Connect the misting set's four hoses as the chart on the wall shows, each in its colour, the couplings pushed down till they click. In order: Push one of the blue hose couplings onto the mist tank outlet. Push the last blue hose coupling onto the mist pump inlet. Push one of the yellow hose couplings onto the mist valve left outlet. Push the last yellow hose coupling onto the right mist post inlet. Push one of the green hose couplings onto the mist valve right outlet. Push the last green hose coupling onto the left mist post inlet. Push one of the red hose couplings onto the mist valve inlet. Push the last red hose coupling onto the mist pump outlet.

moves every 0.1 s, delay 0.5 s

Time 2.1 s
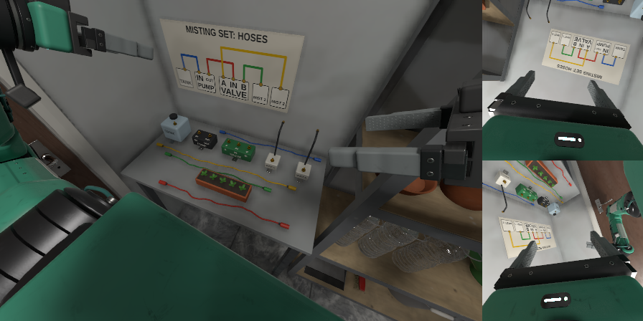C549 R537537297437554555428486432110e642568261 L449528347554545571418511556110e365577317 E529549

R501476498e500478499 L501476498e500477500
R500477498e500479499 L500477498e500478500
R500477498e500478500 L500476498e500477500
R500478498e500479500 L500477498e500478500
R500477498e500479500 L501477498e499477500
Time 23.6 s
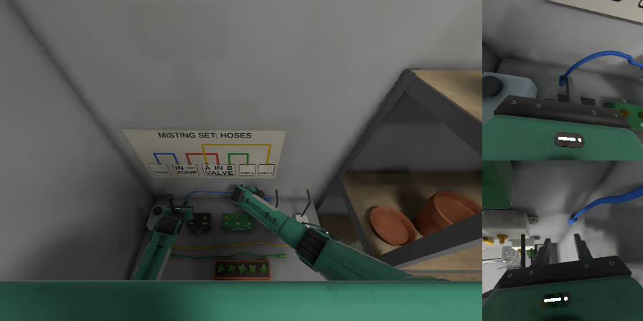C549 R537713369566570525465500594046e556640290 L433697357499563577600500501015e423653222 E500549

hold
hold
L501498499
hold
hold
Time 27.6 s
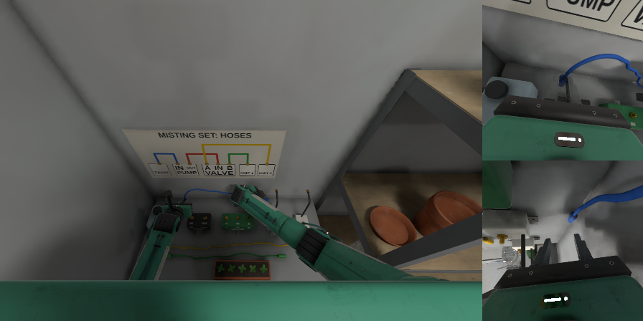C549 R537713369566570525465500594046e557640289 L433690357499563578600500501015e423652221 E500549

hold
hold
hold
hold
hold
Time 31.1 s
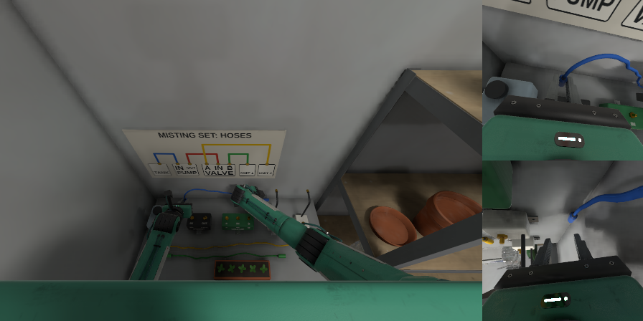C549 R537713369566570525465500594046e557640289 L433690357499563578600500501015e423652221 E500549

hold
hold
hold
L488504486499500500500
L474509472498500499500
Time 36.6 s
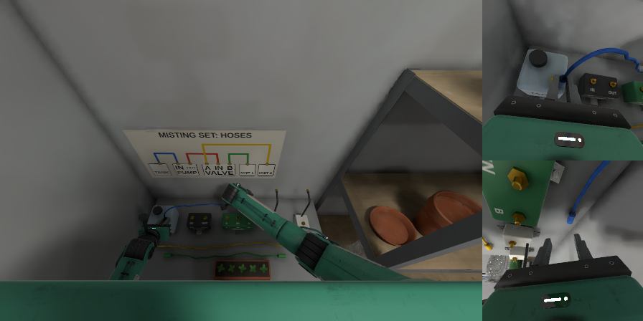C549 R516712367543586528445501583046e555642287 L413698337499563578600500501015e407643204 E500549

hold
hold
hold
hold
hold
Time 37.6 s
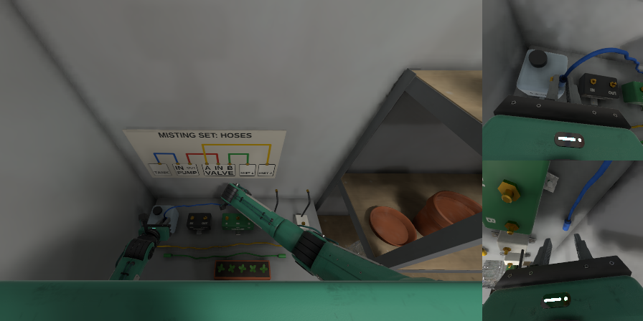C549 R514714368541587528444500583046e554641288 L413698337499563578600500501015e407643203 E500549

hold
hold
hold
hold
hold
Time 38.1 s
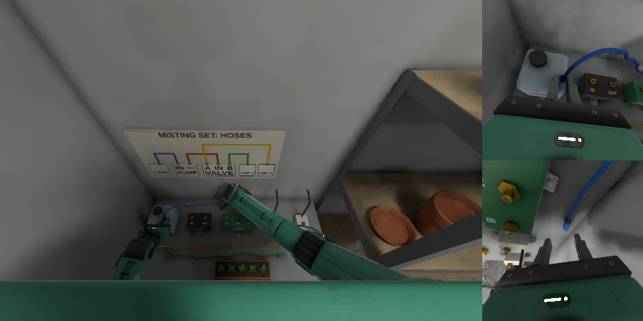C549 R514714368541587528444500583046e554641288 L414698337499563578600500501015e407643203 E500549

hold
hold
hold
hold
hold
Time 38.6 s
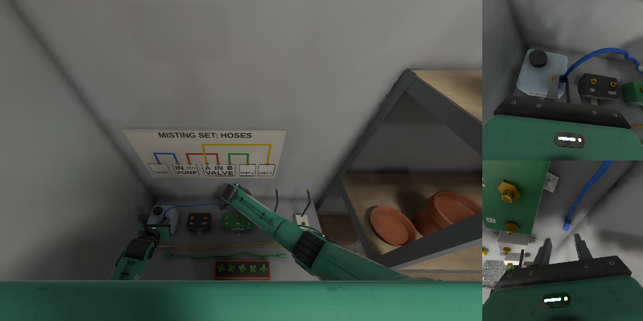C549 R514714368541587528444500583046e554641288 L414698337499563578600500501015e407643203 E500549

hold
hold
hold
hold
hold
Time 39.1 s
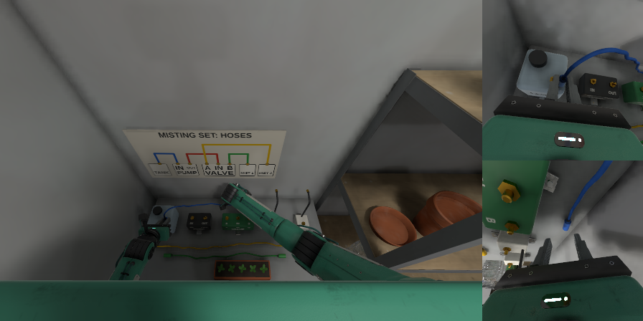C549 R514714368541587528444500583046e554641288 L414698337499563578600500501015e407643203 E500549

hold
hold
hold
hold
hold
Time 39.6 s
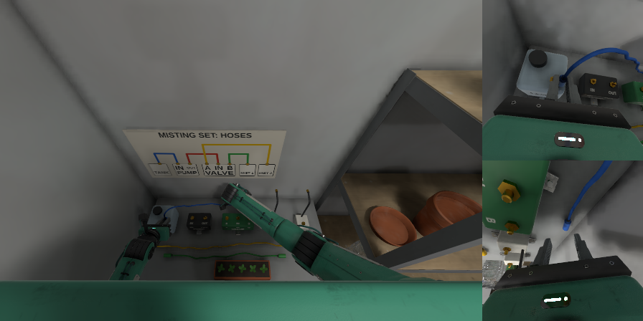C549 R514714368541587528444500583046e554641288 L414698337499563578600500501015e407643203 E500549

hold
hold
hold
hold
hold
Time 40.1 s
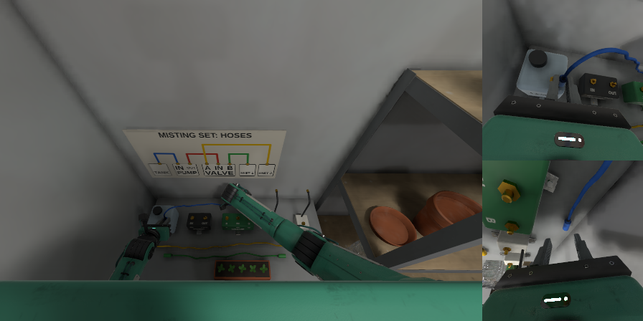C549 R514714368541587528444500583046e554641288 L414698337499563578600500501015e407643203 E500549

hold
hold
hold
hold
hold
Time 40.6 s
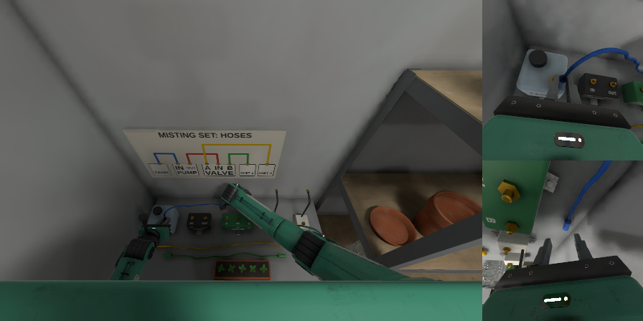C549 R514714368541587528444500583046e554641288 L414698337499563578600500501015e407643203 E500549

R502507504500498500500
R504515508500497500500
R504520508500497500500
R503521506
R502520503500498500500
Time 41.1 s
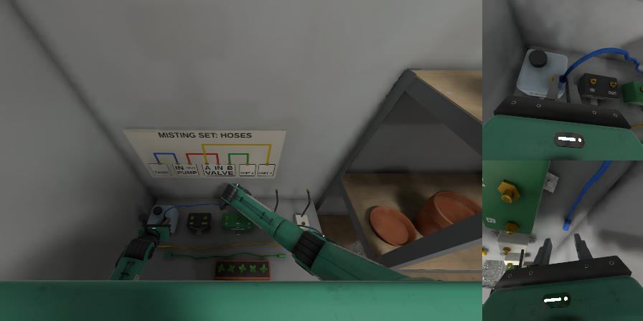C549 R514714368541587528444500583046e554641288 L414698337499563578600500501015e407643203 E500549

R501517501500497501500
R501512499
R501508499
R501504499501500500500
hold
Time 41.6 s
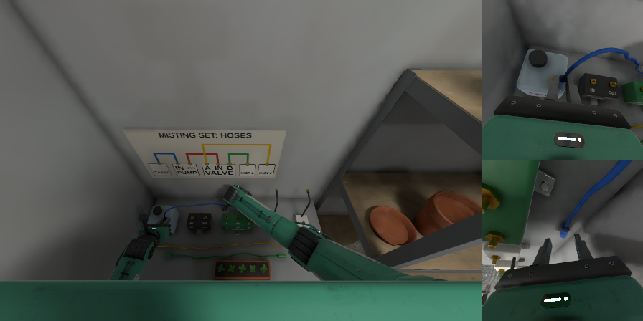C549 R515722371540587529441500581046e550639290 L413698337499563578600500501015e407643203 E500549

hold
hold
hold
hold
hold
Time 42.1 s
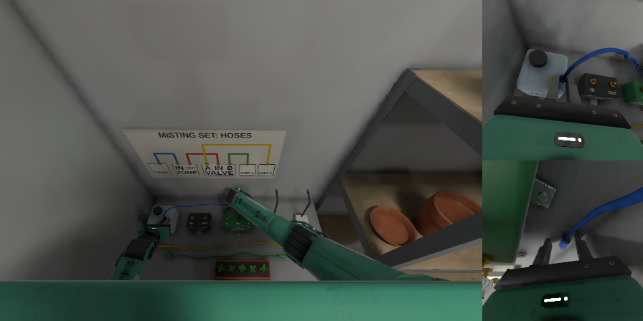C549 R515728371539587530439500579046e547638291 L414698337499563578600500501015e407643203 E500549

hold
hold
hold
hold
hold
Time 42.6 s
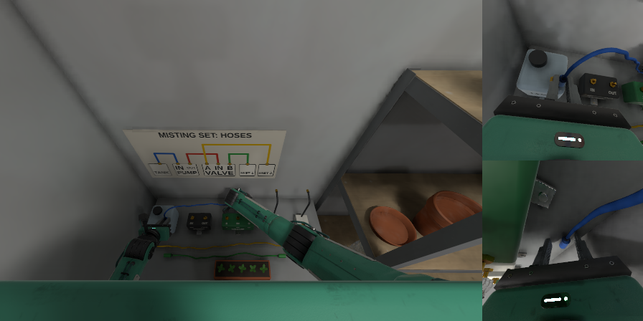C549 R515728372540587531439500579046e547638291 L414698337499563578600500501015e407643203 E500549

R501501499500500501460
R501501499500500501460
R500501500500500501460
R500501501500500500479
R500499501 L501498500
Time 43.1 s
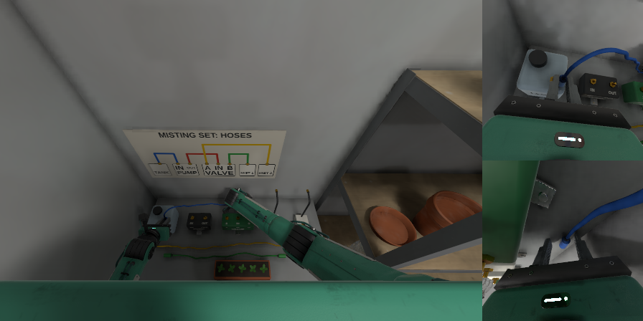C549 R515728372540587531439500579046e547638291 L414698337499563578600500501015e407643203 E500549

R499492500 L500495500
R498481499 L500490501
R495464498 L500482501500499500500
R492450497 L500475502501498501500
R490442496500502502500 L499471504502496502500
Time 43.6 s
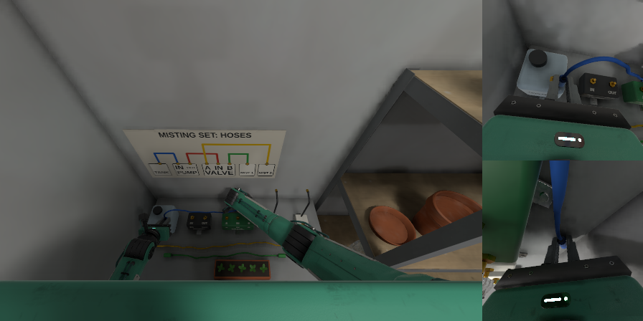C549 R515728372540587530439501579016e546638292 L413698338499563578600500501015e407644204 E500549

R489441493500504505500 L498469506503494503500
R486443486500508512500 L497469506504492503500
R482448477499511519500 L497469505504492503500
R473456470499514524500 L498469504504493502500
R461463469499516527500 L497469505504494502500
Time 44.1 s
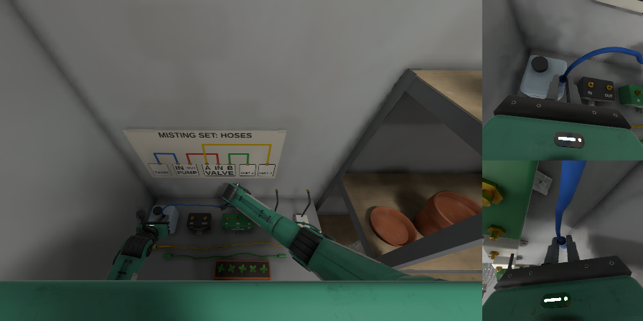C549 R513715371539587530439500579016e553640290 L413691338498563578600500502015e407643203 E500549

R448473475499516527500 L497471506503495502500
R439480484499516527500 L497474508502497502500
R435485491499516527500e478499495 L497486511501498501500
R433486495500516528500e493495508 L497500513
R436489497500515528500e496495510 L499515509500501500500
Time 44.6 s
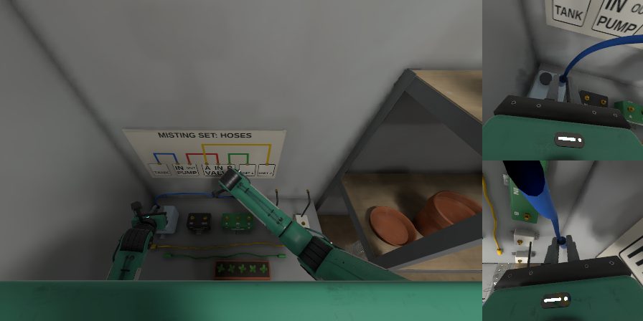C549 R503687362519595526453486587016e557644283 L411675341486558580599504515015e418647203 E500549

R435492498500515528500e496495510 L501524502499502500500
R435499498500515528500e497494513 L501526492498504499500
R441509499500515528500e499495509 L501525486497505498500
R459528500499515529500e506502497 L502524481497506497500
R480543497499514528500e509511481 L503522481497507497500
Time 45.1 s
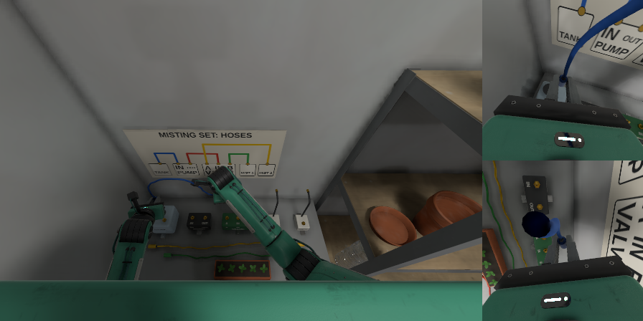C549 R472677355480595525491473596016e547645277 L410667346480555581598506520015e422649209 E500549

R495544484500515528500e509519460 L505523485496508497500
R500537474500515526500e506519449 L504523491496508497500
R501533478500512521500 L502520495497506498500
R500529489501508515500 L501515497498504499500
R501521497 L501510500
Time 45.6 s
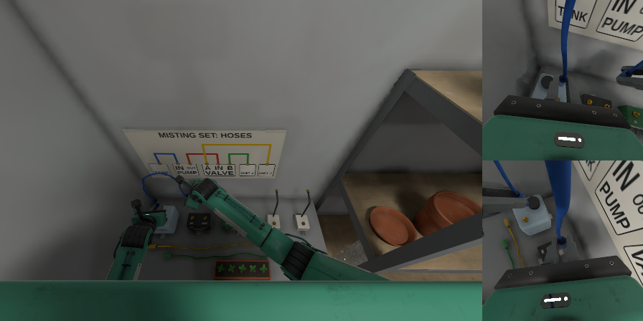C549 R441680355445576535531480593015e545644280 L410680343487558580599504513015e416647205 E500549

R502514499500501502500 L502506500
hold
R502501498
hold
L500499499
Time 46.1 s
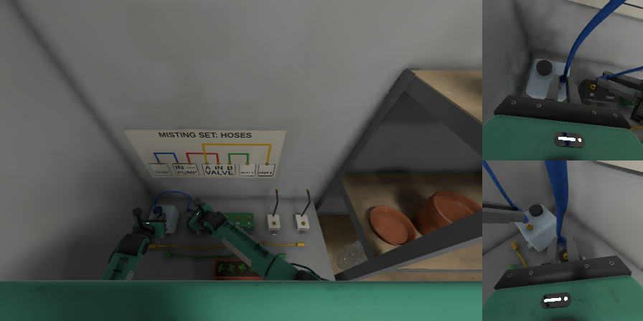C549 R439700348428550549556498583015e547650263 L411691339499563578600500501015e404643205 E500549

hold
hold
hold
L501499499
hold
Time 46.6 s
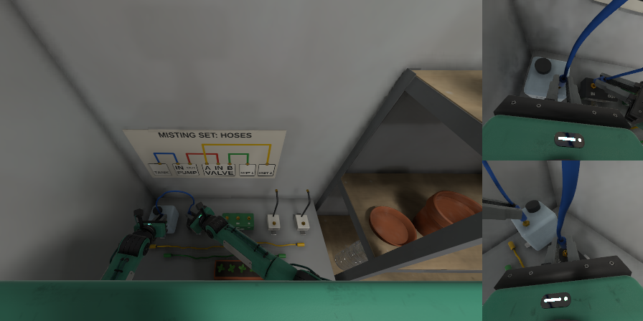C549 R439704347428548550557499582015e547650263 L411692339499563578600500501015e404643204 E500549

hold
hold
hold
hold
hold
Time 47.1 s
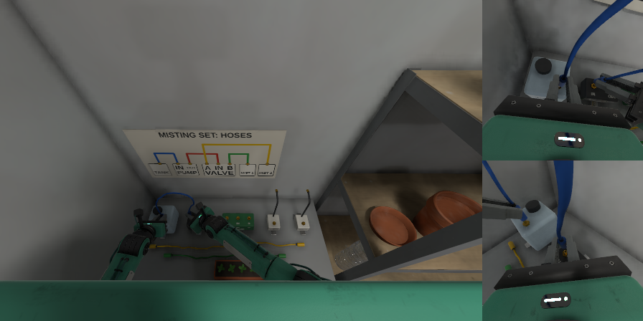C549 R439704347428549550556499583015e547650263 L411693339499563578600500501015e404643205 E500549

hold
hold
hold
Re503499506
Re505498509
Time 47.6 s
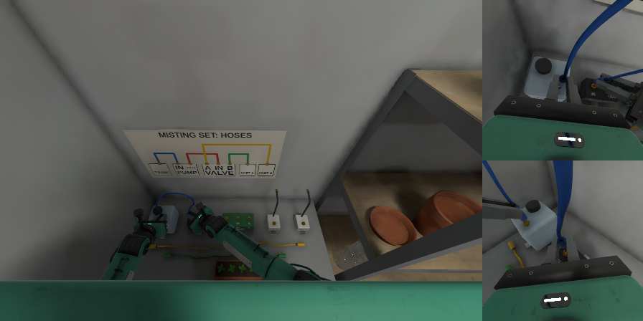C549 R439704347428549550556499583015e547650263 L411693339499563578600500501015e404643205 E500549

R501499499499500498500 L500499499
R502499499496500494500e498498503 L499498499
R503499498493500491500 L498498498
R503500499493500489500 L498498498
R502503498493500490500e494496510 L499499498
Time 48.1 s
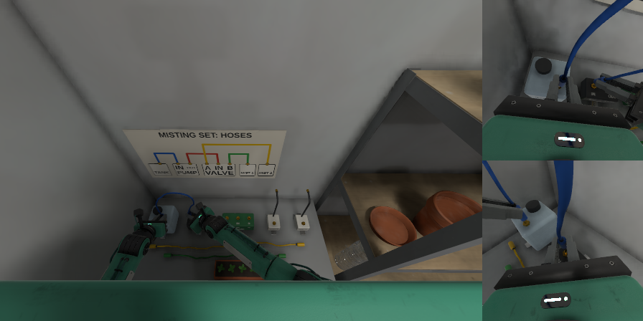C549 R439704347428549550557499582015e548650264 L411693339499563578600500501015e404643205 E500549

R502505499495501493500e498496513 L499500498
R503507500497500496500e500497511 L500501499
R502506499e499498505 L501501499
R501506498e499498504 L502503499
R500506499e499497505 L501506499
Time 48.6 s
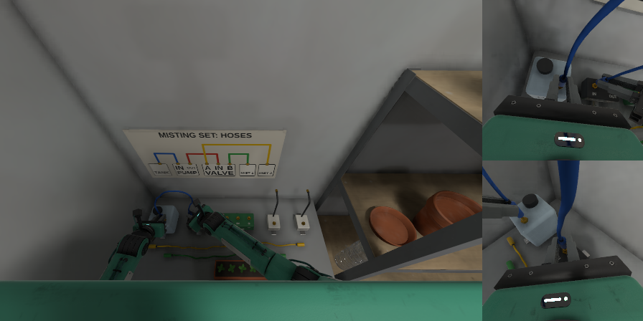C549 R440704347434560545556500583015e547649266 L410693339499563578600500501015e403642204 E500549

R501507499e500497507 L501507499
R501510499e500497508 L501509500
R501512499e500498508 L501512500
R500514499e499498508 L501513500
R500515499e498498507 L501514500
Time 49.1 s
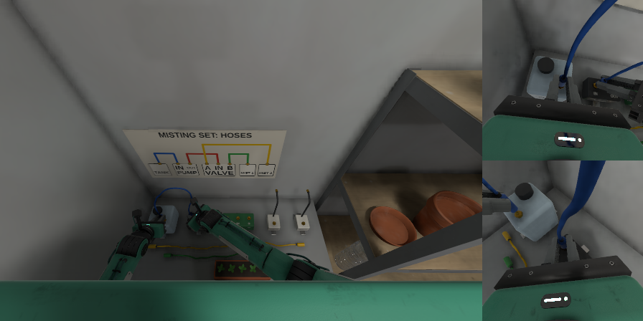C549 R440708347439567542556500583015e546648270 L409694338499563577600500501015e403642204 E500549

Re498499504
R501508499 L501508499
R500504499 L501504499
R500501499 L501500499
R500498499 L501498499
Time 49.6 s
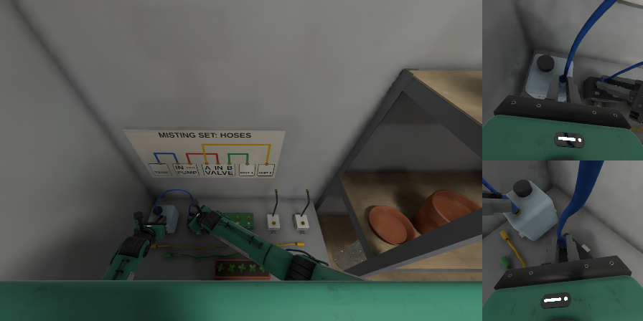C548 R439710348438566543556499583015e546647275 L408696340499562579600501501015e403643206 E500549

R501497499 L501496499
hold
hold
hold
R501497499501500500530 L501496499501500500531
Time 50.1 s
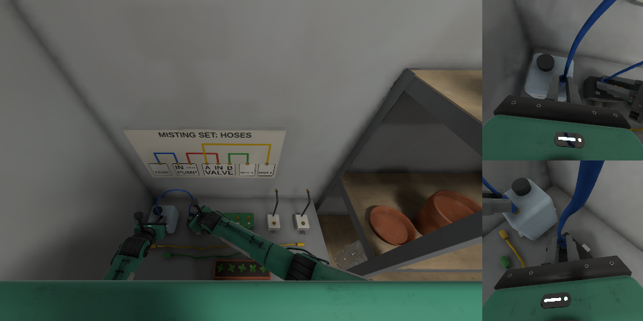C549 R440710347438566542556500583015e547647274 L409697339499563578600500501015e404643205 E500549

hold
hold
R501500499
R501499498
R502498496 L500499498
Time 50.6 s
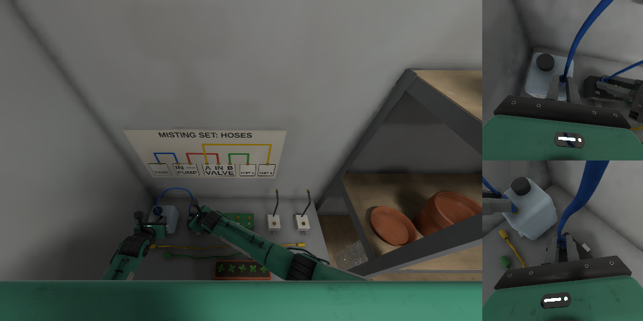C549 R440710347439567542556500583015e548647274 L409697338499564577600500501015e403642204 E500549

R506496490 L500498496
R510492484 L500496493
R515489478500501500500 L500494491500500501500
R520486473501501498500 L499492489500501503500
R528486471503502494500 L498492487500502508500
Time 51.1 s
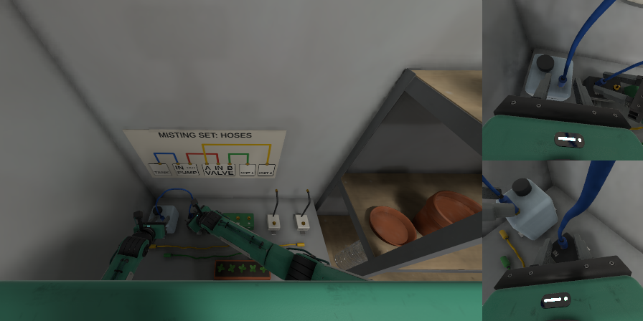C549 R440710347439567542556499583045e548647274 L409696339499563578600500501046e403642205 E500549

R535488475505504489500 L497492487499504515500
R542491480507506484500e518506470 L496491486499506522500
R547493487508507479500e514504475 L495491486498506527500
R550495492508508477500e510503478 L494491487497506530500
R551496494507509477500e508503481 L494491487495505530500
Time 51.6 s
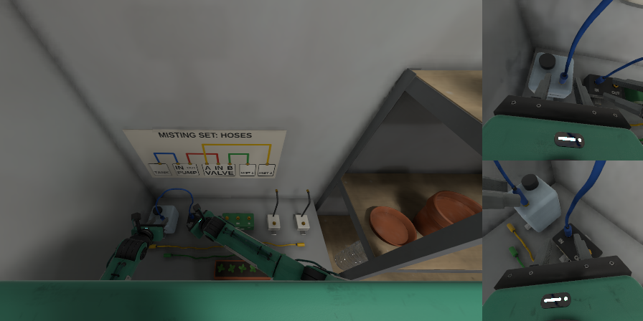C549 R446706338440568543557498582045e555651265 L409694335499563577600502500046e403641201 E500549

R552496495505510478500e509501486 L493492486494503529500
R551496495503510479500 L493492485493501527500
R552497496502509479500 L493494485492501526500
R552497496500509480500 L492497485491500525500
R551498496498508482500 L490501487489499523500
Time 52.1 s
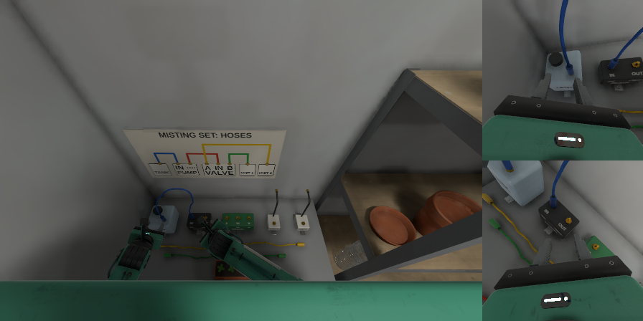C549 R467701329466576556560472575045e565654250 L406690329481562576591540490046e409641195 E500549

R550498496496507483500 L490506490487499520500
R551498497494506484500e515499503 L491511494485499519500
R550498497492505485500e517498505 L492513497484499517500
R550499497490503486500 L493513499483499515500
R549500496488501488500 L493513499481499513500
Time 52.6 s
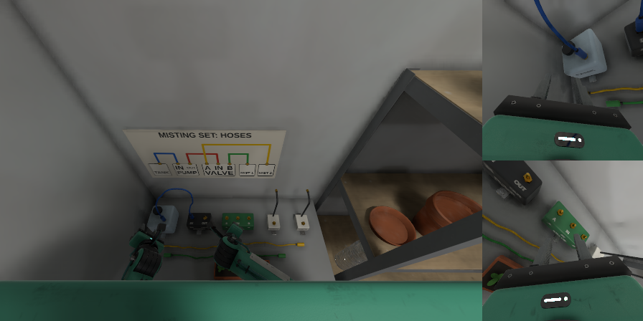C549 R494700327505578562555446564045e570655244 L401687321453556568561576478046e419642192 E500549

R549500495486500488500 L494514499479499511500
R549500494484499489500 L495513499478500509500
R547501495483497490500 L496514499477502506500
R547501495482495491500 L496515498475503505500
R547502495481493492500 L496514498474504504500
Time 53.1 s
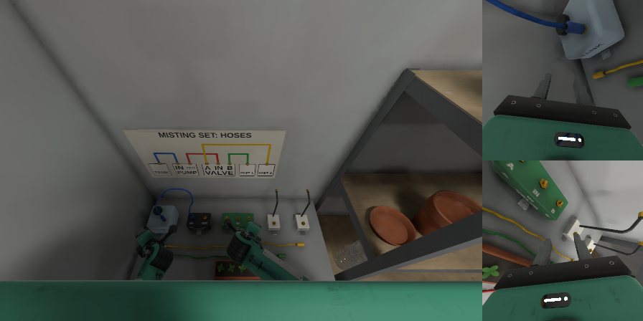C549 R520699325532580551545440566045e578654244 L396693318434555552535583457046e422646199 E500549

R547503495480491492500 L497514498473505502500
R546506494480489492500 L498515497473507500500
R544509495479488493500 L499515497472509499500
R538514496480487493500 L500514497474510499500
R527520496482488494500 L500512498477509499500
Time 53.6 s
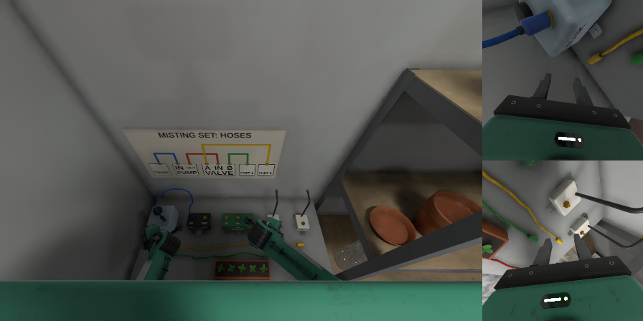C549 R545699323546584529531454583045e591651247 L393701318426561529522562425046e422650211 E500549

R515524497487490496500 L500510497482508498500
R506522498492493497500 L500508498489505498500
R500517498496497499500 L500505499495503499500
R499511499499499500500 L500503499
R500505499 L500501499
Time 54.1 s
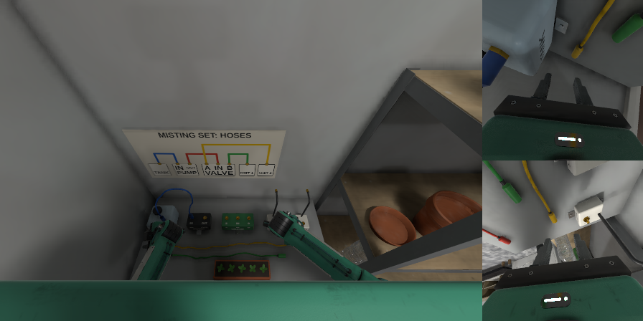C549 R568703321554584508508486599045e604645252 L392709317428569507509519402046e418652223 E500549

R500502499
R500500499500500500500 L501500499
hold
hold
hold
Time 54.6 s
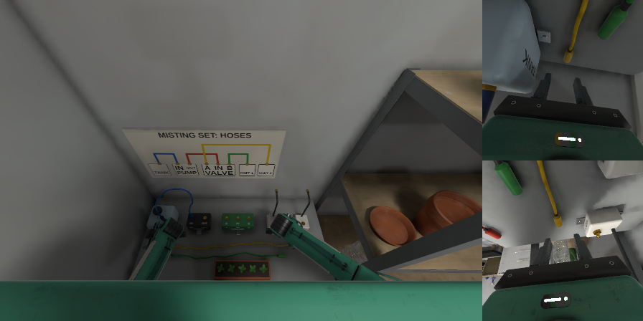C549 R572713320557582502497500600045e604645255 L393713317429571500500500400046e416652227 E500549

hold
R499499500 L499499498
hold
hold
hold
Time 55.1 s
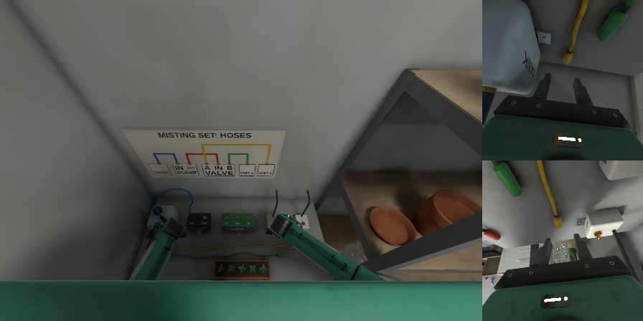C549 R572714320557582502497500600045e604645255 L393713317429571500501500400046e416652227 E500549

R500507497500500498488 L501507498500500500488
R501515496500501497500 L502515497
R501520496500501496500 L502520496
R501520497500501496500 L501521497
R501520498501500496500 L501520498500500500500
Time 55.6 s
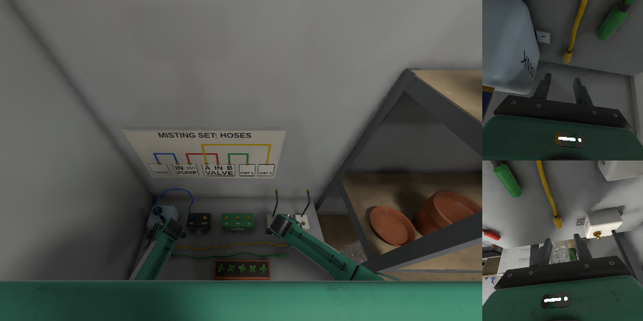C549 R572714320557582502497500600045e603645255 L392713316429571500501500400046e416652227 E500549

R501517498501500496500 L501517499
R501513498 L501513499
R500509499 L501508499
L500504499
hold
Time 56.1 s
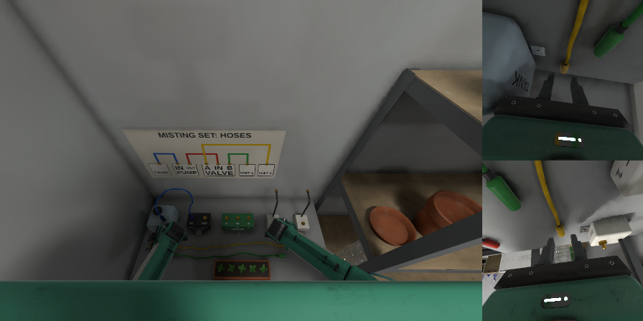C549 R572722319562579501498500600033e599647256 L393721315429571500501500400034e418652228 E500549

hold
R500503499500500501466 L500502499499500500466
hold
L500502498499500499500
hold
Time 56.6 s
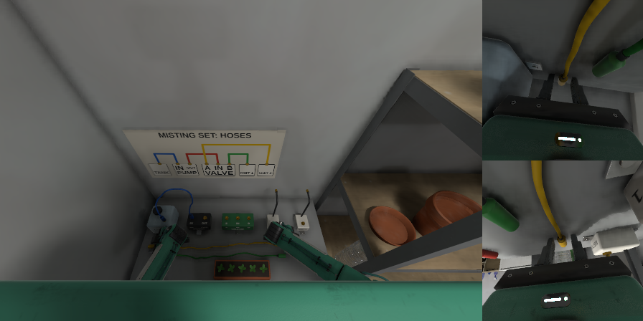C549 R573728319565576501498500600033e595648258 L393727316429571500501501400034e419653231 E500549

R501502500 L500501496
R501499500 L501495496
R501494501 L503485496
R501484500501501501500 L505467497501500499500
R500475499502502503500 L508454497504499498500
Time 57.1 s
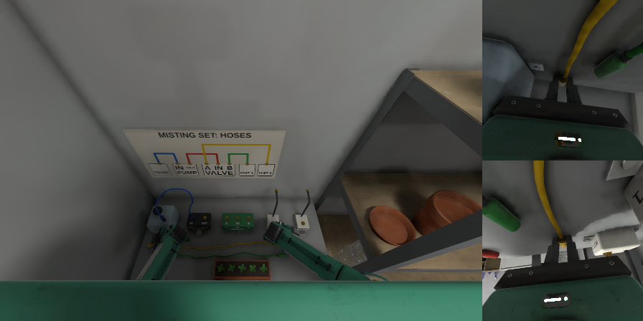C549 R572727319565576501499500600015e595648257 L393727316429570500501501400016e419653231 E500549

R499471498504504508500 L512445498512497495500
R498470498507507512500 L517442501519496492500
R497470500509510516500 L523443507524496489500
R496471501510511518500 L530448513526497487500e514498477
R496470502511511519500e521492480 L539455519526498485500
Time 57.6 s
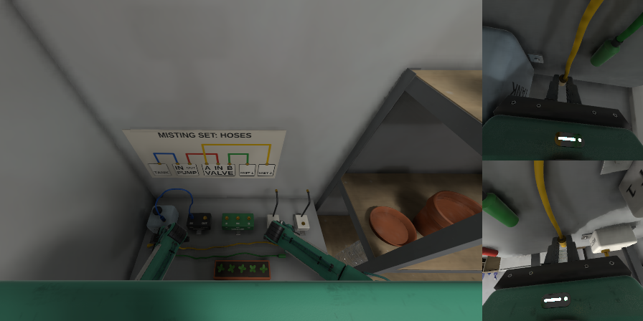C549 R573725319564577501499500600015e597647256 L395721315430571500500500400015e418652227 E500549

R495469502511511520500 L546461524525500484500
R494470503511511520500 L551469528522501483500
R492470505511511519500 L555475530520502482500
R489470508511511519500 L556481531517503481500
R487472512511511519500 L557485531514504480500
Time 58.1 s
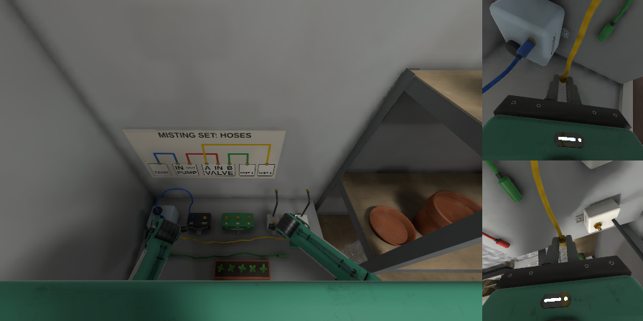C549 R571709319545589505514488598015e607645248 L405692318441578522508533406015e420650214 E500549

R482478517511511520500 L558487531510504478500
R478484521511511520500 L558489530507503477500
R476492524511511520500 L559492530504503476500e529504526
R476499526511511519500 L559495529501503475500e530502528
R481509523512511519500 L557501527498502474500
